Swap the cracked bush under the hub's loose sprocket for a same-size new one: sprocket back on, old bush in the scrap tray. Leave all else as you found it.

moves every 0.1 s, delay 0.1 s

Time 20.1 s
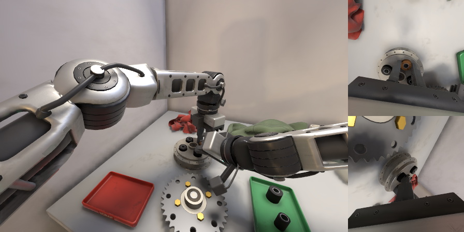C525 R519568333459556572419442499000e607512277 L526572345500600500549500413026e471513299

L500486501
L500484501
L500480501
L500478501
L500480501
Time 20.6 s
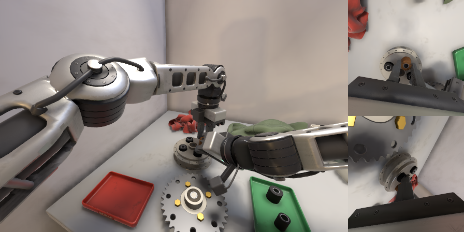C525 R519568333459556572419442499000e607512277 L525564345500600501549500413026e472510297

L500488501
L500499501
hold
hold
hold
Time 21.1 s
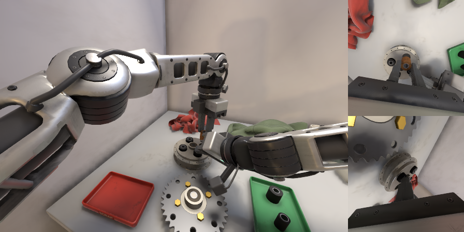C525 R519568333459556572419442499000e607512277 L525560345500600500548500413026e473510296

hold
R502499497 L491498499
R504485495 L482495496
R506469493 L476491493
R507460492 L475489492
R508462493501500500500e508481474 L475490494
